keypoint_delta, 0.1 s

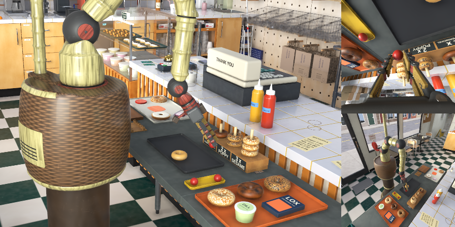R 202 709 1730, 56 82 4, -9 1 100, 30. Base. Camera 1674, 1 33 95, 100 -4 0

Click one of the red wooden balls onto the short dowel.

R514485555496500554495499494 B500500500
